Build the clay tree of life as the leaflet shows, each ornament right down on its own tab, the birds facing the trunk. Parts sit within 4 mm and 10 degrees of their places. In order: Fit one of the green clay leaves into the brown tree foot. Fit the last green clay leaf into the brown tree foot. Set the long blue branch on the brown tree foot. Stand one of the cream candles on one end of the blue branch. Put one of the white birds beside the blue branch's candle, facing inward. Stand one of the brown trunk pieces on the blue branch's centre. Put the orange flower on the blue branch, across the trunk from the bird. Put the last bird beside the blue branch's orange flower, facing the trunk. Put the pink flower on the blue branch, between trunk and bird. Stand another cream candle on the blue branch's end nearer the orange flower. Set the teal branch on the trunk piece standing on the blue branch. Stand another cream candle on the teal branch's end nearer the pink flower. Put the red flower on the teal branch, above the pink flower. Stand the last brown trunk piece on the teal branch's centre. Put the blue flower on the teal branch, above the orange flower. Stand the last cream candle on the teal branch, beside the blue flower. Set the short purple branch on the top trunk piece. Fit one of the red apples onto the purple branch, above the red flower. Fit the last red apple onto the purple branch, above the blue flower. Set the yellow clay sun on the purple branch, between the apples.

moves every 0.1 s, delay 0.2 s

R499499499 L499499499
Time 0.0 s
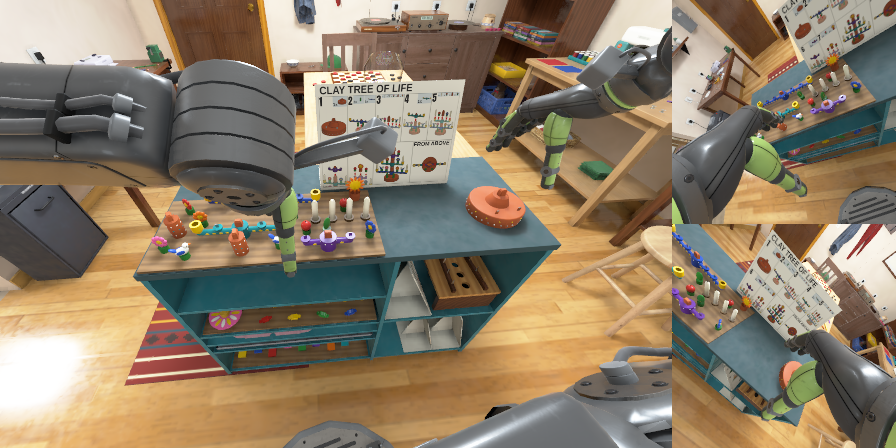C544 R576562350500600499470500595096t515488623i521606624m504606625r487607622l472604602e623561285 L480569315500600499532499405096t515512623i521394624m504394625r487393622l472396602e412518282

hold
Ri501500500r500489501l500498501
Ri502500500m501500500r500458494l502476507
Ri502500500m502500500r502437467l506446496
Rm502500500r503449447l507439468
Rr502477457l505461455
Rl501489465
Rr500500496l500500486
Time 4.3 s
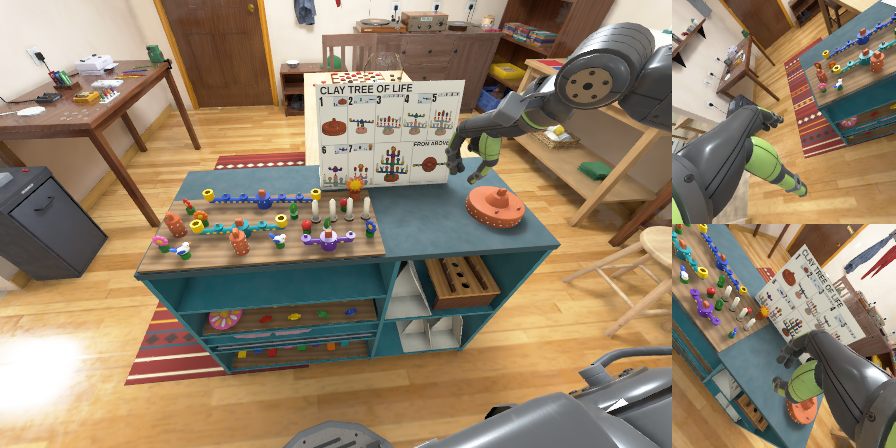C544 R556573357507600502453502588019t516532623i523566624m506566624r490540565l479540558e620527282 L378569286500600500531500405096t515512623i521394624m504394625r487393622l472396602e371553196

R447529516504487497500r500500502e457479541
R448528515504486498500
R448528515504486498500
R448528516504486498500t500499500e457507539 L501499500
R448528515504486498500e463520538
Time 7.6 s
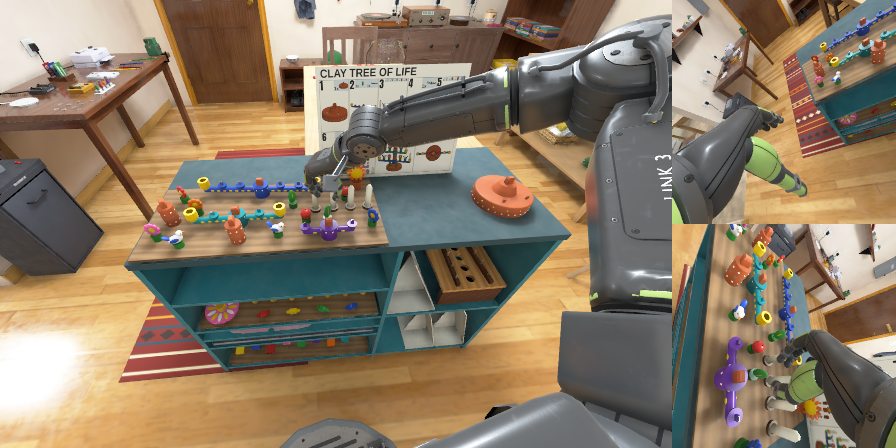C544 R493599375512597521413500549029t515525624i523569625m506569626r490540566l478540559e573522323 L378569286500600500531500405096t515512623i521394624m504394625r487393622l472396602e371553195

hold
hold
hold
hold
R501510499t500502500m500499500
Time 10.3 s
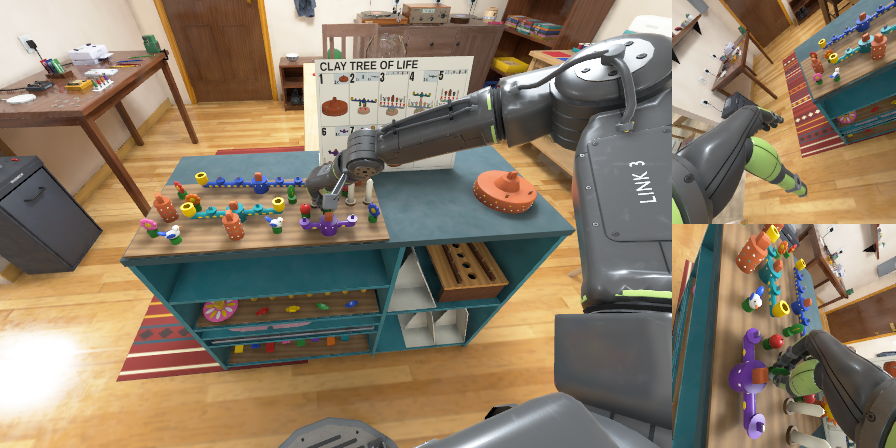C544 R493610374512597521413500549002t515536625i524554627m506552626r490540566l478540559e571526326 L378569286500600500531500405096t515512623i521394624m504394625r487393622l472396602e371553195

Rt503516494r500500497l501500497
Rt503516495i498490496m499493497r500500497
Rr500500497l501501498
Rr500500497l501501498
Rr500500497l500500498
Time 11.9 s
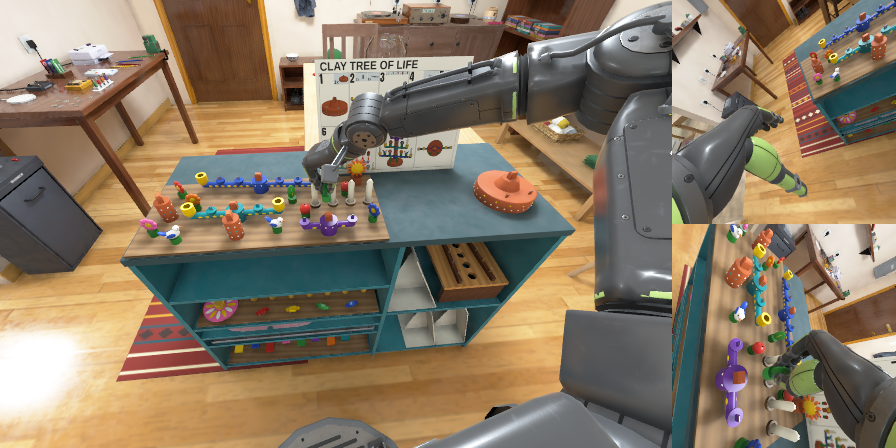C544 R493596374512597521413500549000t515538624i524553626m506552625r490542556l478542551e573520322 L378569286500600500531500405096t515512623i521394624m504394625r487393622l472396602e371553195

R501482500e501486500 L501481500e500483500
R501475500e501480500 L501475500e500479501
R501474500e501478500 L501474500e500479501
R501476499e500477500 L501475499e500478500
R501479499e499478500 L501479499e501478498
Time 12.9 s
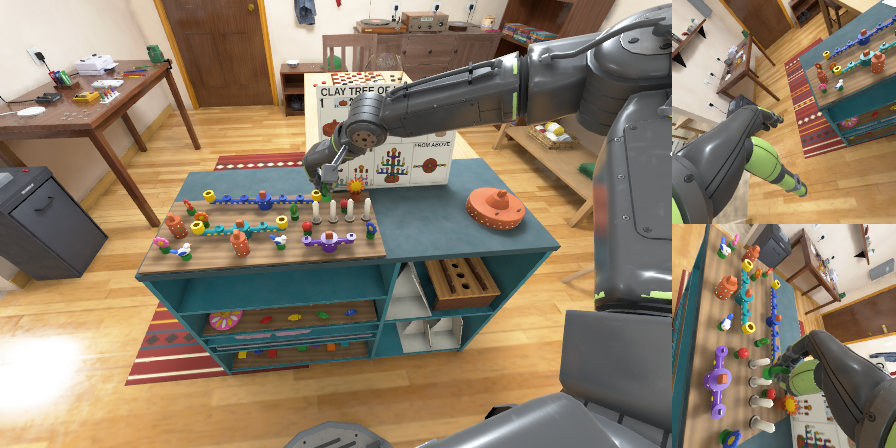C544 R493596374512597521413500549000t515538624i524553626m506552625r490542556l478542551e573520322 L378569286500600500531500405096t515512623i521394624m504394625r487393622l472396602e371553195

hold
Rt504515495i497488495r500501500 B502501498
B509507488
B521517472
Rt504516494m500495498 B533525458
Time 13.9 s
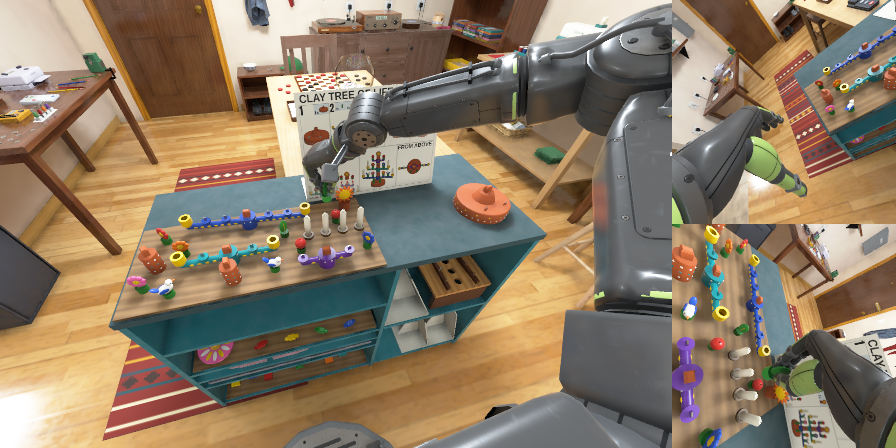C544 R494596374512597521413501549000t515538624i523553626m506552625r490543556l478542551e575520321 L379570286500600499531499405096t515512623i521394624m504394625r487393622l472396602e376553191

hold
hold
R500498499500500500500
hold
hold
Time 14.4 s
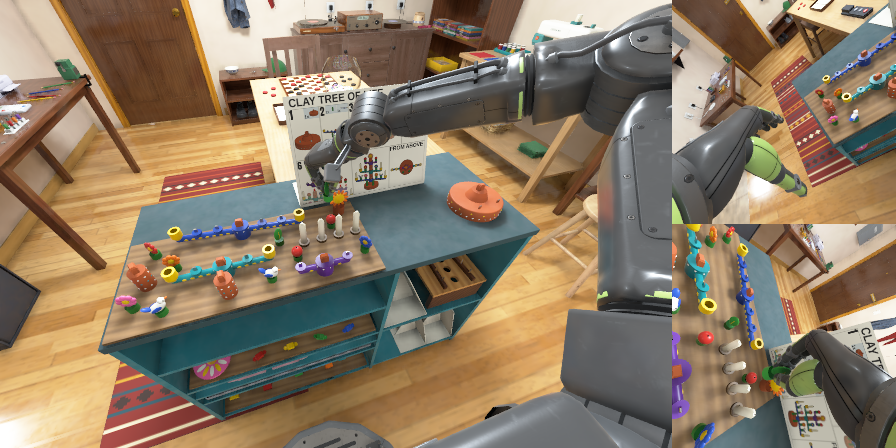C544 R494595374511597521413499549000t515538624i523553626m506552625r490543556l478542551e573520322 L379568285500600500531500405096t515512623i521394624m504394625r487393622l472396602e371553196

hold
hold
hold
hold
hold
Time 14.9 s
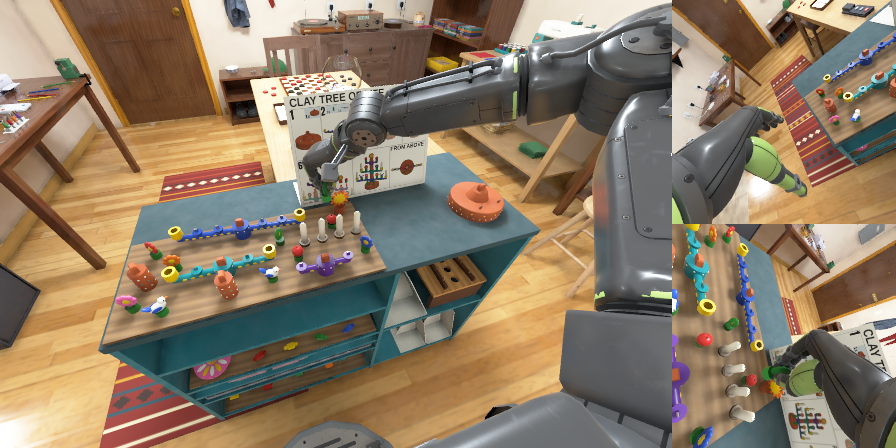C544 R493595374512597521413500549000t515538624i523553626m506552625r490543556l478542551e573520322 L378569286500600500531500405096t515512623i521394624m504394625r487393622l472396602e372553195

R502498501
R508496503500501500500
R516491507500503500500
R526486511500504500500
R537482515500505500500
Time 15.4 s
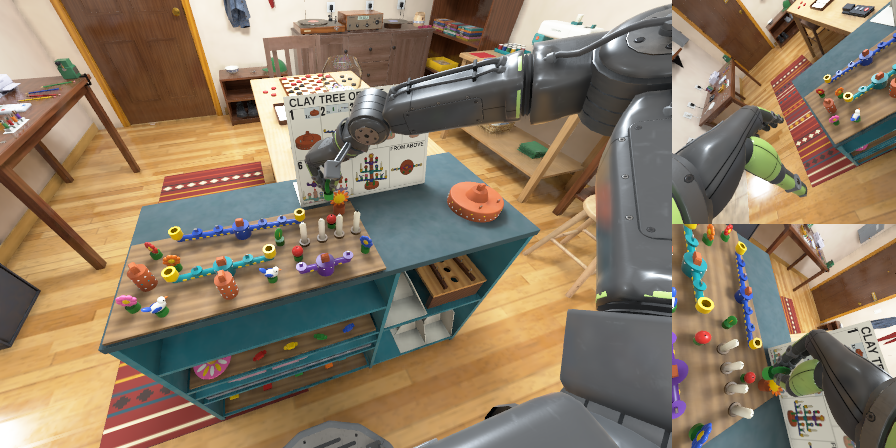C544 R496594376513597521414500551000t515538624i523553626m506552625r490543556l478542551e575520321 L378569286500600500531500405096t515512623i521394624m504394625r487393622l472396602e372553195

R548478518500507500500
R558474519500509500500
R570471518500511500500
R580470513500512500500
R588471507500514500500
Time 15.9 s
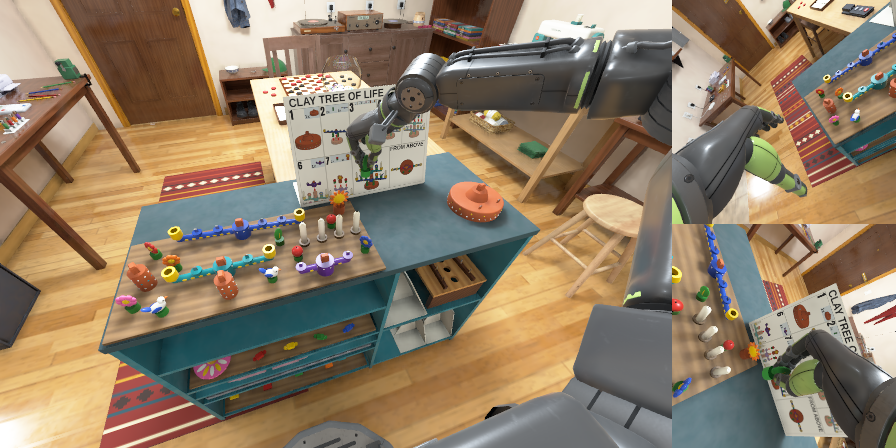C544 R524581386516597519422500563000t515538624i523553626m506552625r490543556l478542551e592520313 L378569286500600500531500405096t515512623i521394624m504394625r487393622l472396602e371553195

R593477500500515500500
R591485493500514500500
R585495486499513499500
R574506481499511499500e531529467
R561515479500509499500e527536469
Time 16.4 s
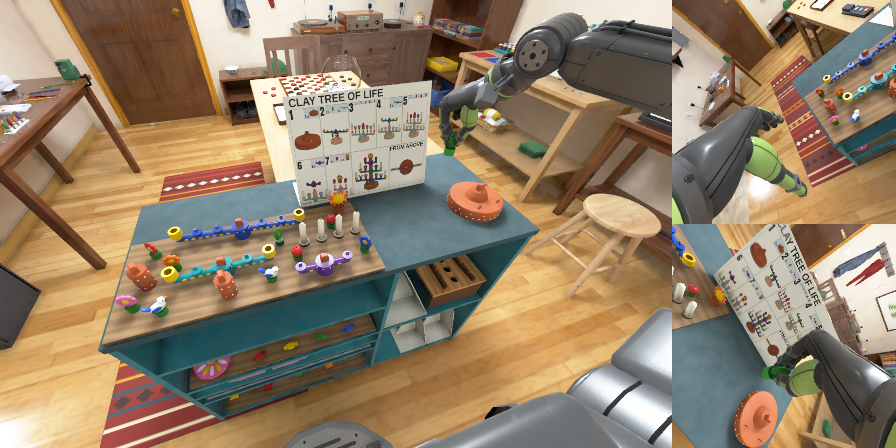C544 R567571387519597515439499579000t515538624i523553626m506552625r490543556l478542551e611527299 L378569286500600500531500405096t515512623i521394624m504394625r487393622l472396602e371553195

R546521478500507499500e521541475
R532524480499505499500
R520525484t503515495
R511525487e503545491
R504522490e499544494
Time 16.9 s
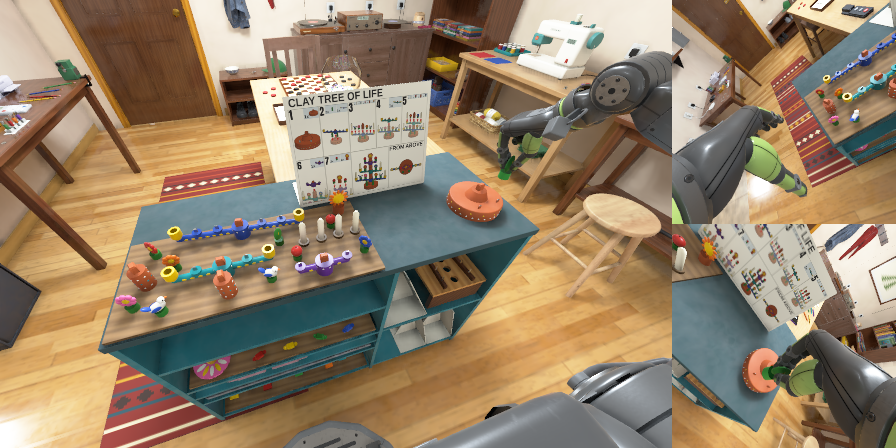C544 R594581376520597512450500586000t515538624i523553626m506552625r490543556l478542551e624548284 L378568286500600500531500405096t515512623i521394624m504394625r487393622l472396602e371553196

R498520492500499500500e496539497
R496517493499498500500e494532499
R494515494499498500500e493528501
R493512497500498499500e494522500
R493509498500498499500e495516501
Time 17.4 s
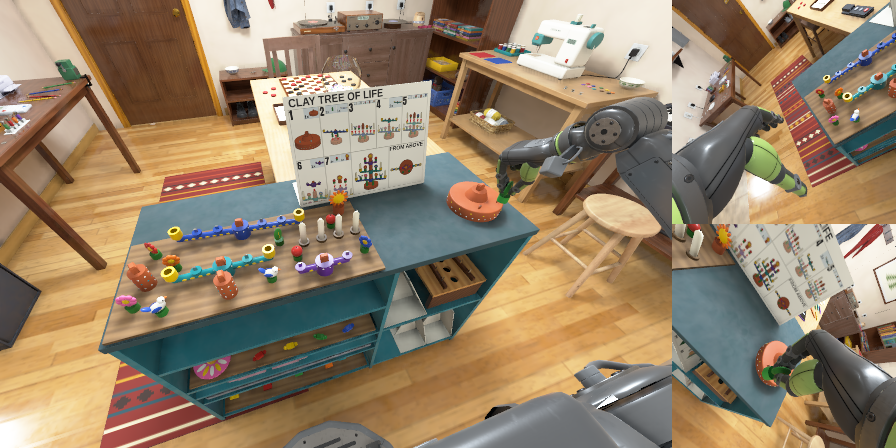C544 R595592371520597512448500586000t515537624i523553626m506552625r490543556l478542551e623571281 L378569286500600500531500405096t515512623i521394624m504394625r487393622l472396602e371553196

R495504498i497487495m500496498e496510501
R497502499500499500500
R499500500
hold
hold
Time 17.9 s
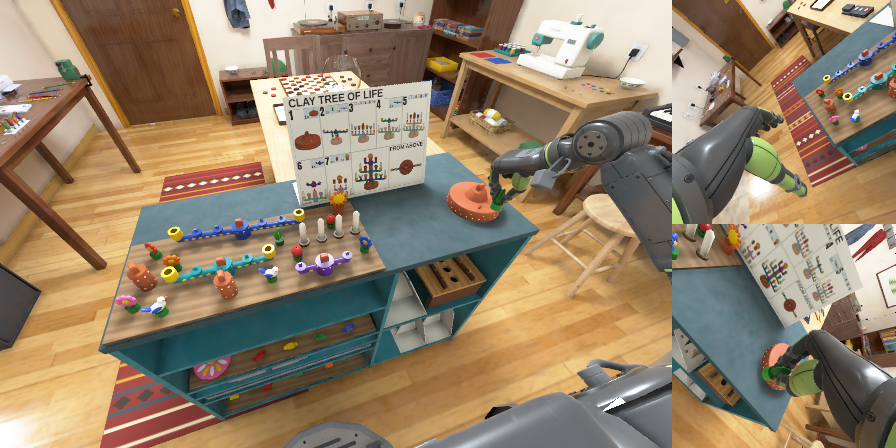C544 R592596370521597513446500584000t515537625i523553626m506552625r490543556l478542551e621579281 L378569286500600500531500405096t515512623i521394624m504394625r487393622l472396602e371553196

hold
hold
R499499500
hold
R499499500
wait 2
R504507515
R510515530
R514519537
R514520537
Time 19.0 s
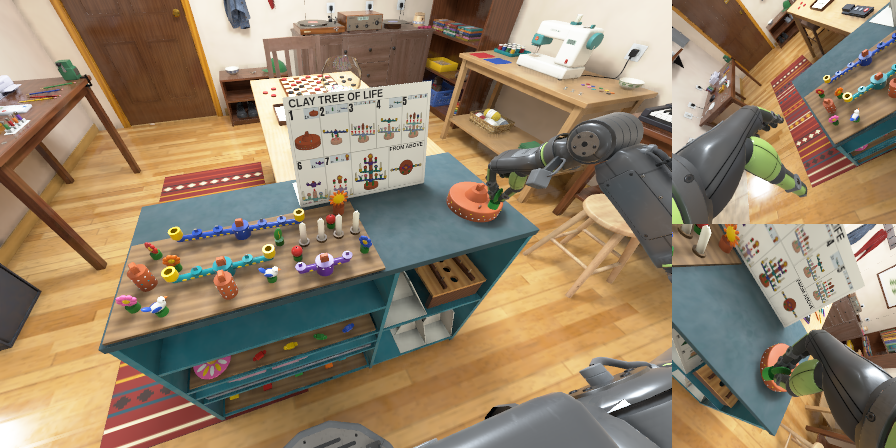C544 R593598375521597513446500584000t515537625i523553626m506552625r490543556l478542551e621578283 L378569286500600500531500405096t515512623i521394624m504394625r487393622l472396602e371553196

R511518532501500501500
R508515525
R505512514
R502509507
R500506502
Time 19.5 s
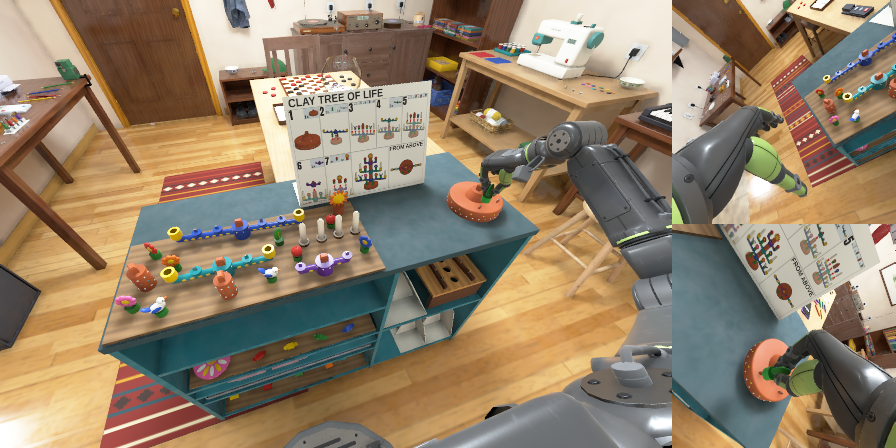C544 R599608391520597513446500584000t515537625i523553626m506552625r490543556l478542551e614579294 L378569286500600500531500405096t515512623i521394624m504394625r487393622l472396602e371553195

R500504500
R500503499
R500502500
R500501500
R500501500
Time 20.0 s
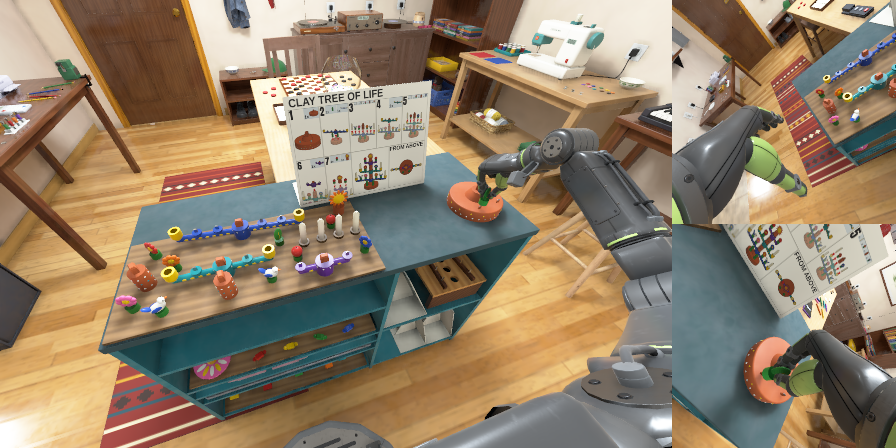C544 R599612392520597513446500584000t515537625i523553626m506552625r490543556l478542551e613581295 L378569286500600500531500405096t515512623i521394624m504394625r487393622l472396602e371553195

hold
R500500499
hold
hold
hold
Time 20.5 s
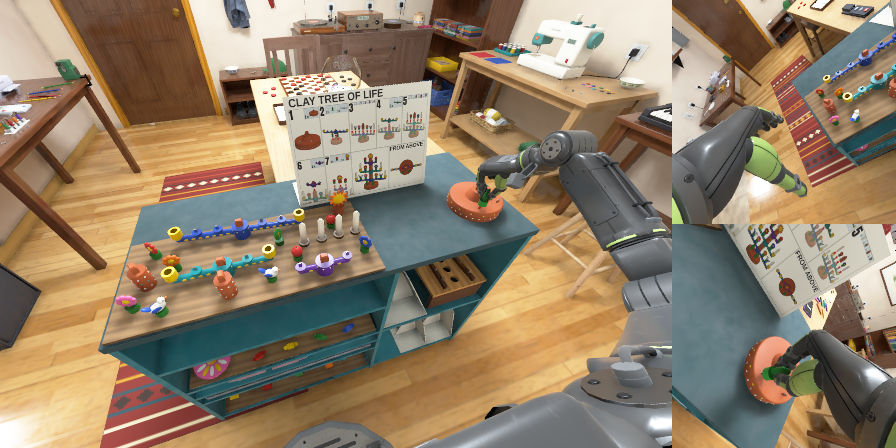C544 R599613392520597513446500584000t515537625i523553626m506552625r490543556l478542551e613581295 L378569286500600500531500405096t515512623i521394624m504394625r487393622l472396602e371553195

R500500500500501500500
R500500500501503501500
R500500501502504502500
R501500501502505502500
R500500500502504502500
R500500499
R500500500
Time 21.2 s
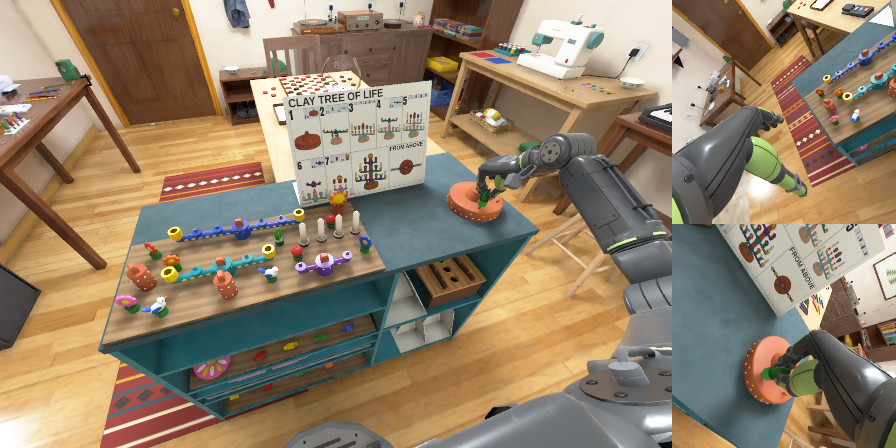C544 R600613393519597514451497587000t515537625i523553626m506552625r490543556l478542551e613582294 L378569286500600500531500405096t515512623i521394624m504394625r487393622l472396602e371553195

R500500500
R500501500
R500503499
R500505499
R499505500
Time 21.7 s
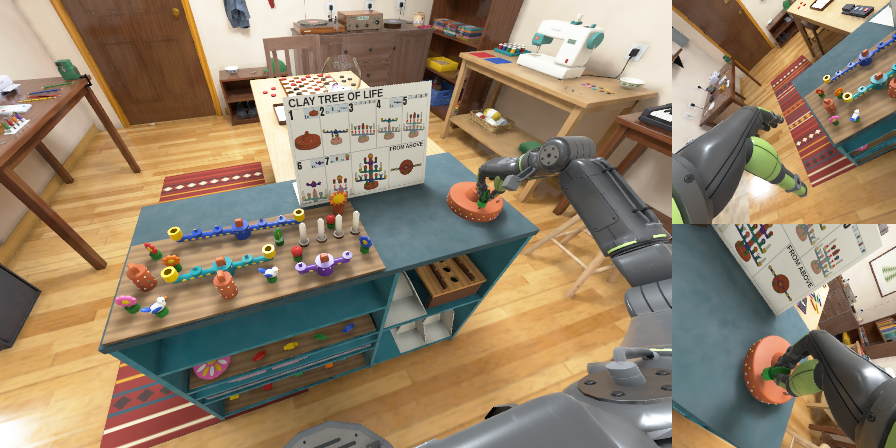C544 R600614393518597515452495588000t515537625i523553626m506552625r490543556l478542551e613582293 L378569286500600500531500405096t515512623i521394624m504394625r487393622l472396602e371553195

R500504500
R500504500
R500503499
R499502499t505515495i498488494
hold
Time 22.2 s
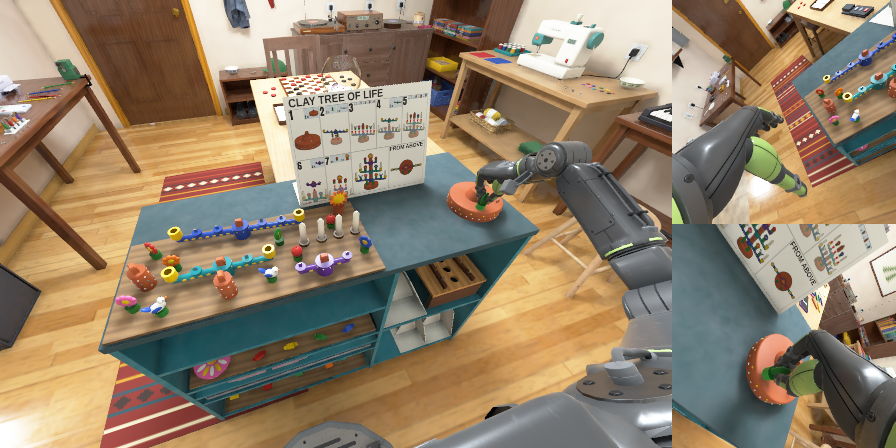C544 R600617393518597515452495588000t515537625i523553626m506552625r490543556l478542551e613584293 L378569286500600500531500405096t515512623i521394624m504394625r487393622l472396602e371553195

hold
Rt502508498i499494498m500498499
Rt499500500i499500500m500500501
Rt500498500i500502500m500502500
R500499500t500496500i499504500m500504500
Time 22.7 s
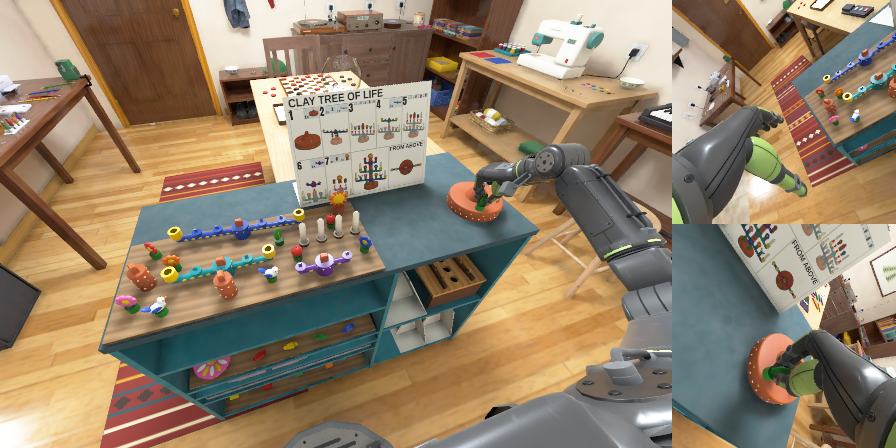C544 R600617393518597515452495588000t515537625i524553626m506552625r490543556l478542551e613584293 L378569286500600500531500405096t515512623i521394624m504394625r487393622l472396602e371553195

Rt500490499i500511500m500512499r500499502l500499501
Rt500489500i499512500m500513500r500500504l501497503
Rt500495500i500508500m500509500r500499504l501497505
Rr500498507
Rl500500505
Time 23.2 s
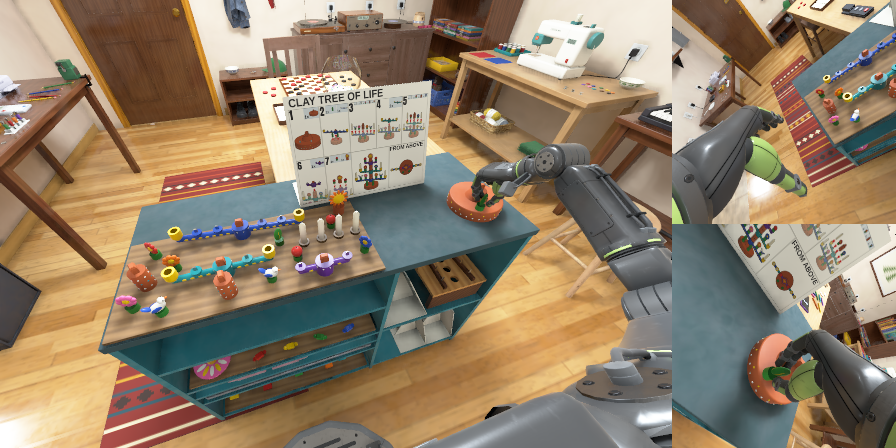C544 R600617393518597515452495588020t515528624i523563626m506562625r490542558l478541552e613584293 L378569286500600500531500405096t515512623i521394624m504394625r487393622l472396602e371553195

Rt500501500r500499504
Rr500500502
Rl501500502
Ri501500500r500500501
hold
hold
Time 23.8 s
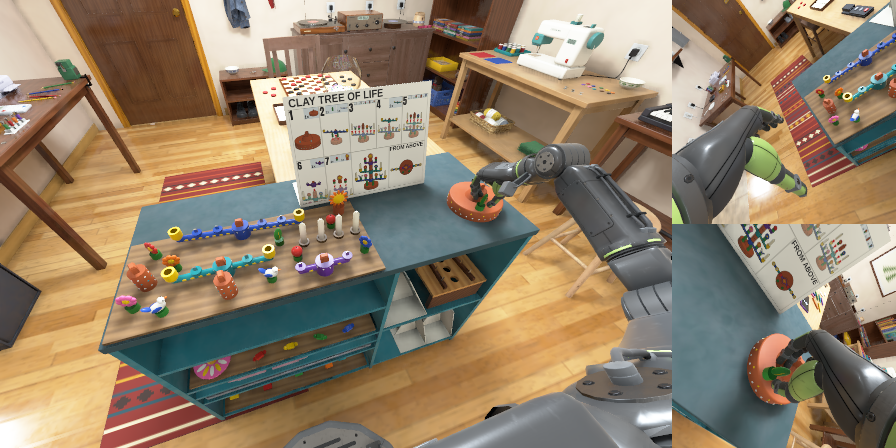C544 R600617393518597515452495588024t515527625i524566626m506566625r490540566l479539560e613584293 L378569286500600500531500405096t515512623i521394624m504394625r487393622l472396602e371553195

R499481499t500499500i500501500m500502500
R494464498
R476462495499498501500m500501500
R458471491498497502500
R446482489498496502500
R442493489498496502500
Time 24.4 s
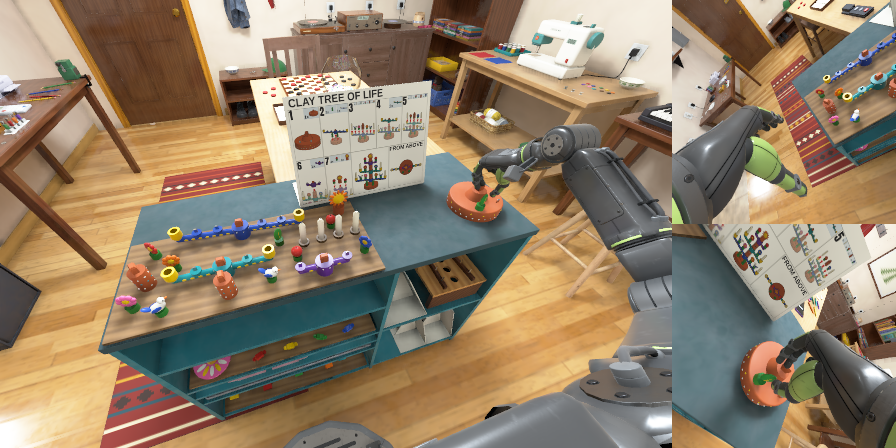C544 R595606392517597515451495587026t515526625i524567626m506567625r490540566l479539560e613580294 L378569286500600500531500405096t515512623i521394624m504394625r487393622l472396602e371553195

R440499489498496502500
R440500489498495502500
R440501488498495503500
R441501488498496503500
R440501488497496502500
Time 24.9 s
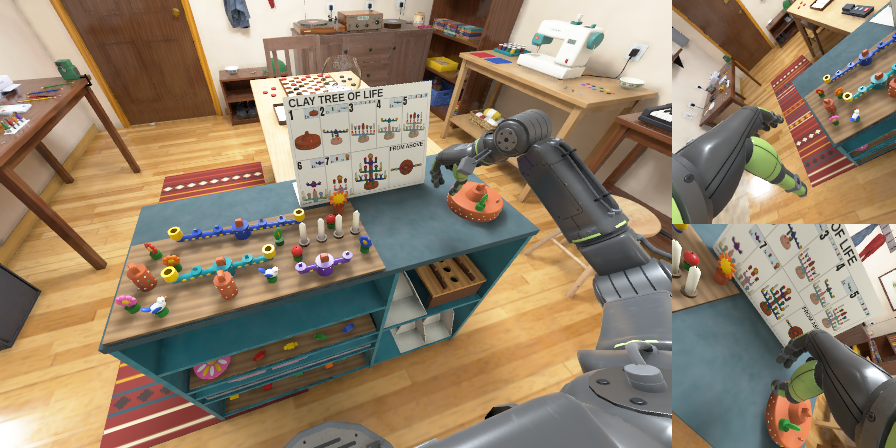C544 R564602385513598512445497583026t515526625i524567626m506567625r490540566l479539560e607584301 L378569286500600500531500405096t515512623i521394624m504394625r487393622l472396602e371553195

R441501489497495502500
R440501488498495502500
R441501488498496502500
R441501488498496502500
R441501488498496502500
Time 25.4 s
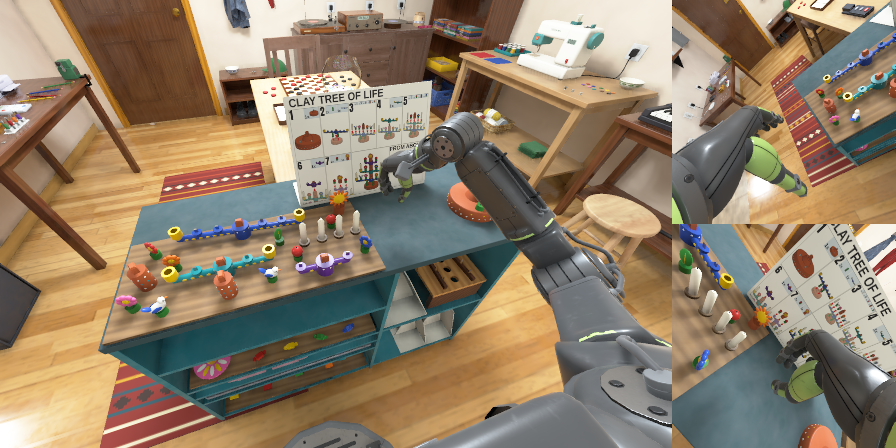C544 R528603378507599508438498578026t515526625i524567626m506567625r490540566l479539560e587591313 L378569286500600500531500405096t515512623i521394624m504394625r487393622l472396602e371553195

R441501489498496502500
R441501488498495502500
R442501488498495502500
R441502488498496502500
R443503488498496502500
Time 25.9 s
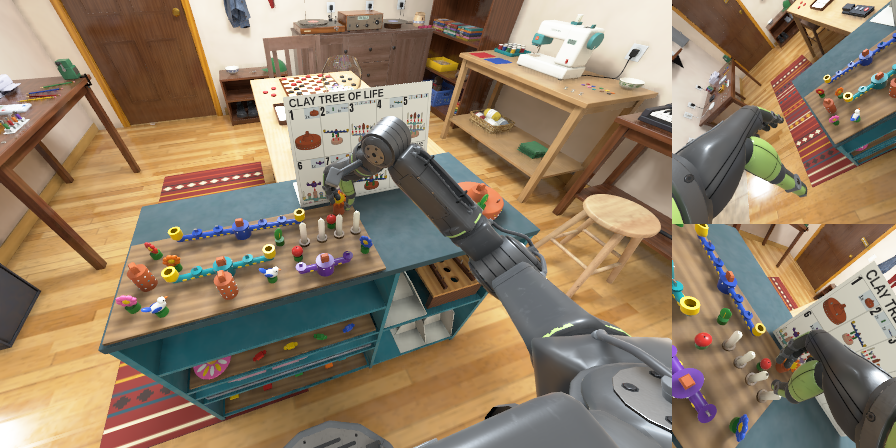C544 R499604372504600505432499573026t515526625i524567626m506567625r490540566l479539560e570593320 L378569286500600500531500405096t515512623i521394624m504394625r487393622l472396602e371553195

R447505489498496502500
R455508491498497502500
R465511492499497502500
R479515495
R491517498
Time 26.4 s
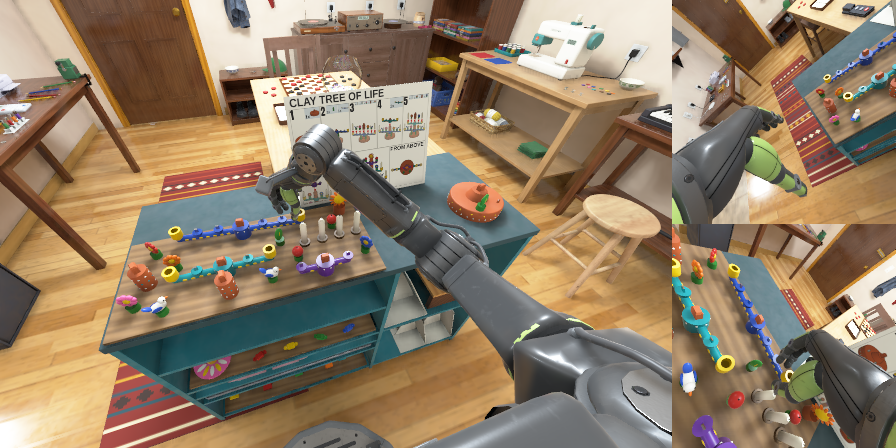C544 R469607366501600500427501568026t515526625i524567626m506567625r490540566l479539560e547593322 L378569286500600500531500405096t515512623i521394624m504394625r487393622l472396602e372553195

R499511499
hold
hold
hold
hold
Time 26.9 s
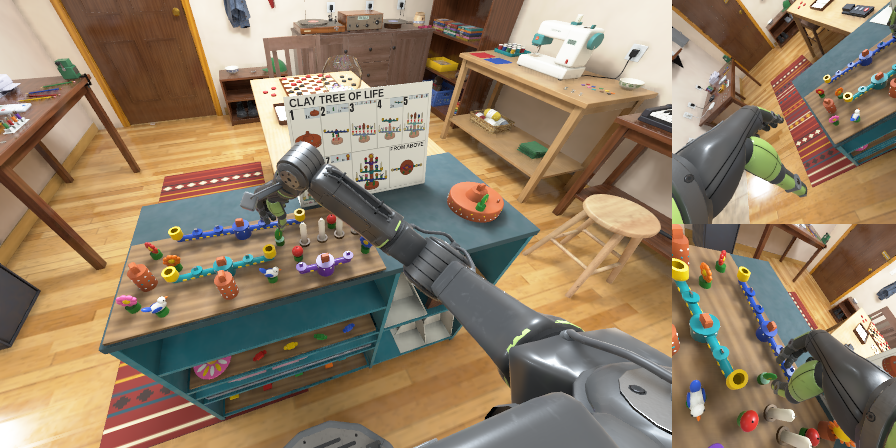C544 R463613365500600500426500567026t515526625i524567626m506567625r490540566l479539560e544596320 L379569286500600500531500405096t515512623i521394624m504394625r487393622l472396602e372553195

hold
hold
R502498499
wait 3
R501510499499498500500t500502500i500498500m500498500
R502519499499497500500
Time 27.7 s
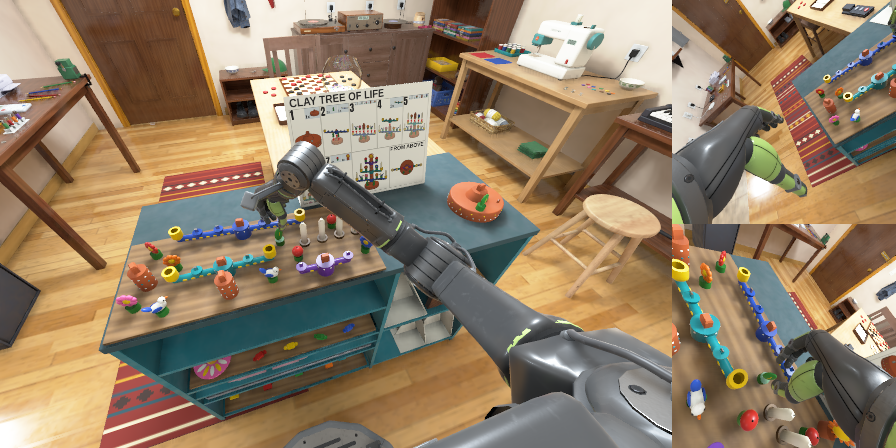C544 R463613365500600500426500567026t515526625i524567626m506567625r490540566l479539560e544596320 L379569286500600500531500405096t515512623i521394624m504394625r487393622l472396602e372553195

R502521499500498500500
R501516500
R501509499
R501502499
hold
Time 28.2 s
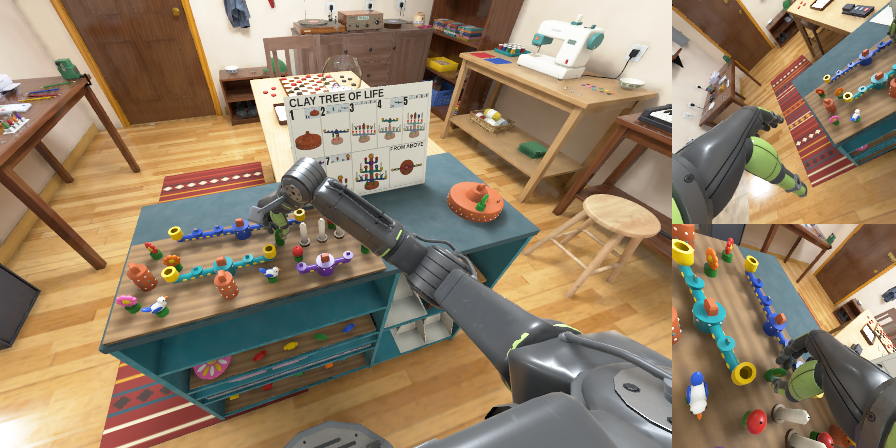C544 R463622364500600500424500565022t515528625i524565626m506565625r490540566l479539560e545599318 L379569286500600500531500405096t515512623i521394624m504394625r487393622l472396602e372553195

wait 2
Rt500505500i500493500m500495500
hold
Rt500506500i500493500m500495500
Rt500506500i500493500m500495500
Rt500505500i500493500m500495500
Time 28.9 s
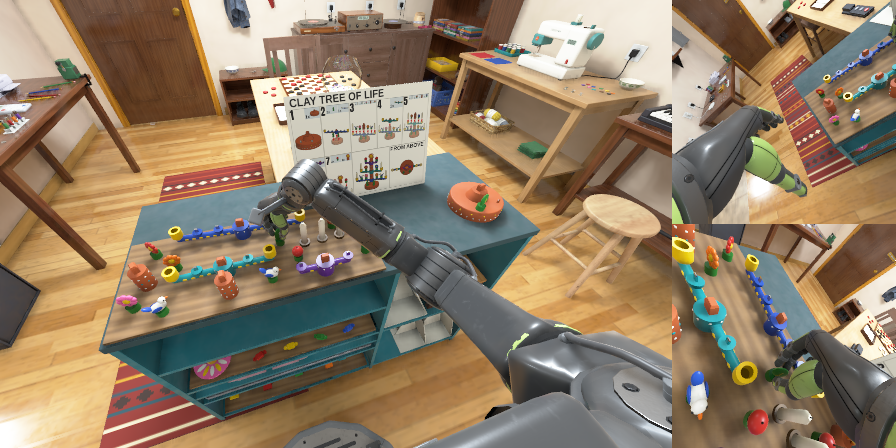C544 R463622364500600500424500565013t515532625i524559626m506561625r490540566l479539560e546599318 L379569286500600500531500405096t515512623i521394624m504394625r487393622l472396602e372553195

Rt500506500i500493499m500495500
Rt500501500i499497499m500495500
Rt501506498i499496498m500498499
Rt502512495i498494497m500496497r500500498l500500498
Rt502518493i498491497m500494496r500500497
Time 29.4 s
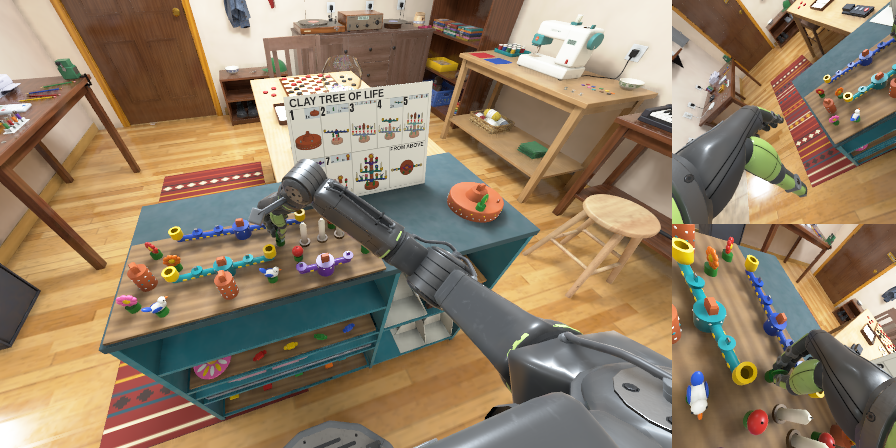C544 R463622364500600500424500565004t515535626i524553626m506556626r490540566l479539560e546599318 L379569286500600500531500405096t515512623i521394624m504394625r487393622l472396602e372553195

Rt502518493l501500497
Rt502517494r500500497
Rm499493496r500500497l501501497
hold
Rr500500497l500500498
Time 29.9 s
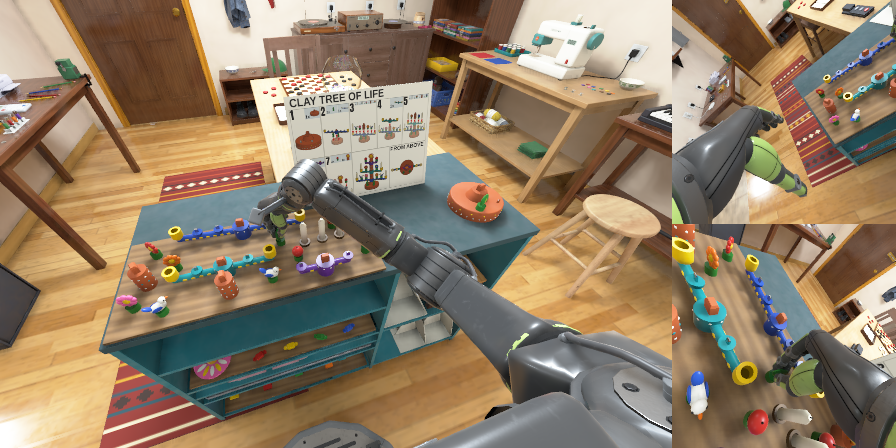C544 R463622364500600500424500565002t515538624i524552626m507556625r490540563l479539557e546599318 L379569286500600500531500405096t515512623i521394624m504394625r487393622l472396602e372553195

R501488500l500500498
R501470500r500501497l500500498
R505453500
R512445501r500501498l500501498
R527449504500502500500
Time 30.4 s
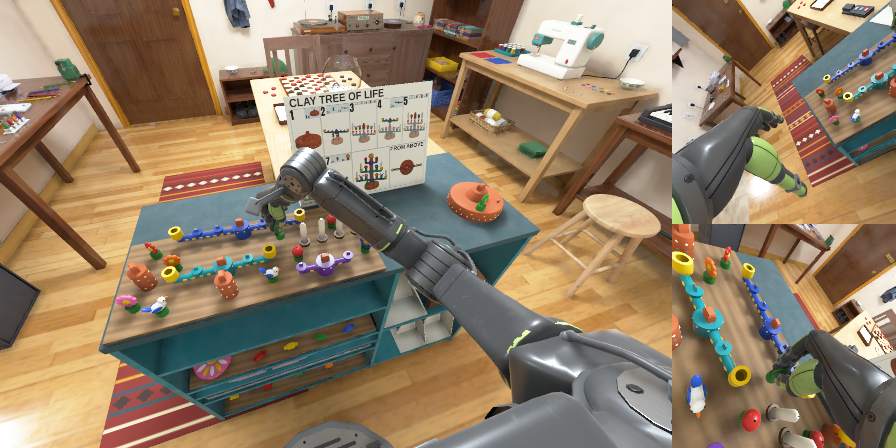C544 R463614365500600500424500565002t515538624i524552626m507556625r490541559l479540553e545597320 L379569286500600500531500405096t515512623i521394624m504394625r487393622l472396602e372553195

R545463508500504500500
R558479512499505500500t503517494r499501499l500501499
R563490513499505500500
R564497513500504500500
R563499513500504500500
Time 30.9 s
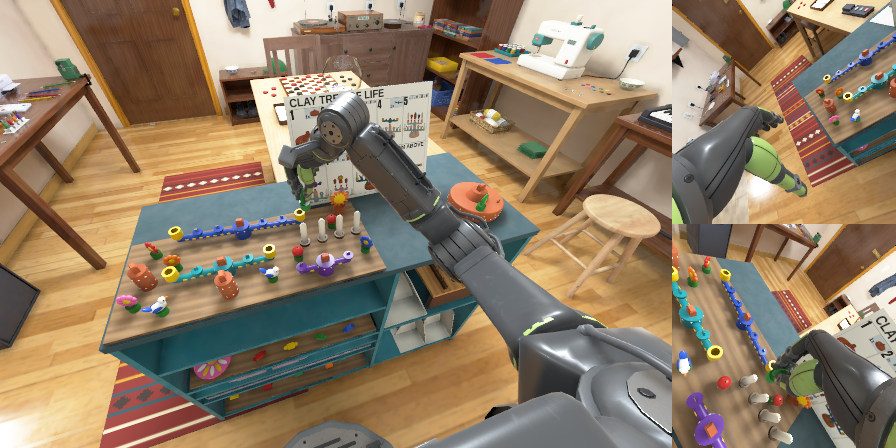C544 R484595369500600500428500569002t515538624i524552626m507556625r490542557l478541551e554589325 L379569286500600500531500405096t515512623i521394624m504394625r487393622l472396602e372553195

R564500513500505500500
R563500513500505500500
R563500513499505500500
R563500513499505500500
R563500513500505500500
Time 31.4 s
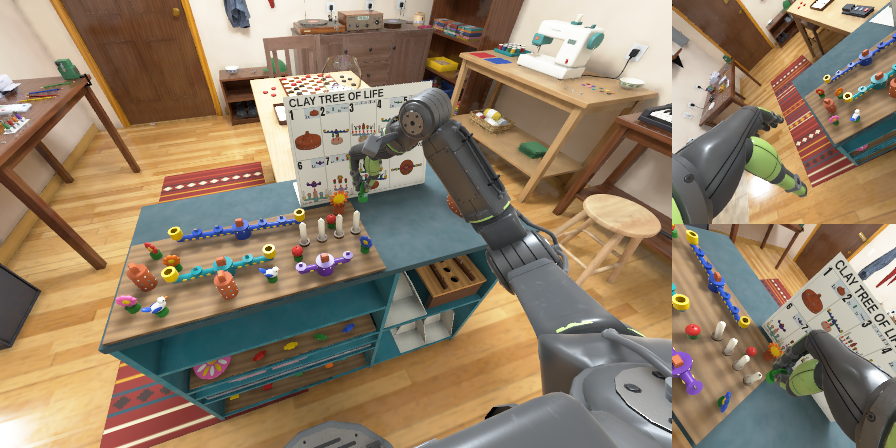C544 R521595378500600500435500576002t515538624i524552626m507556625r490542556l478542551e581589318 L378569286500600500531500405096t515512623i521394624m504394625r487393622l472396602e371553195

R564500513500505500500
R564500512500505500500
R563500513500505500500
R562500513500505499500
R563500513500505499500
